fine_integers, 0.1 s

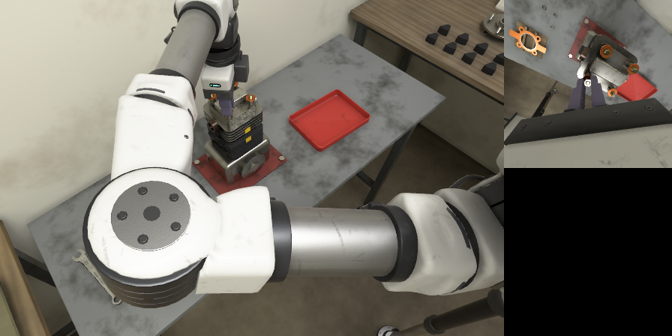R 705 46 979, 1 0 -100, 68 -73 1, 12. Base. Camera 305 288 1458, 45 -32 -84, -63 -77 -4
70532,4637,97851,29139,11526,140,1206,0,0,0

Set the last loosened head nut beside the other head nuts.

70522,4643,98043,25430,18199,118,0,-6,24,2
